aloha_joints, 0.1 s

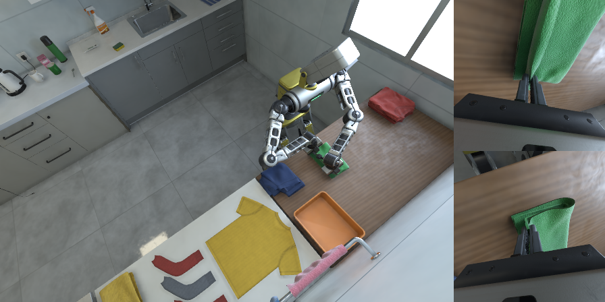R joints 71 51 -100 140 -125 65 -83, 280 -88 46, 13 33 -93, 5 94 34, 4. L joints 76 -21 -94 50 66 -99 68, 445 -97 46, 12 34 -93, 5 94 34, 6. Torso joints 376. Base. Camera 662 -808 1345, -49 17 -86, 54 83 -14
[1.325, -0.363, -1.637, 0.869, 1.156, -1.730, 1.180, 0.06, 1.239, 0.896, -1.741, 2.441, -2.190, 1.129, -1.440, 0.04, 0.376, 0.000, 0.000, 0.000]

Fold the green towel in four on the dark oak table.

[1.320, -0.373, -1.639, 0.849, 1.153, -1.724, 1.172, 0.18, 1.234, 0.901, -1.745, 2.441, -2.199, 1.126, -1.443, 0.19, 0.376, 0.000, 0.000, 0.000]
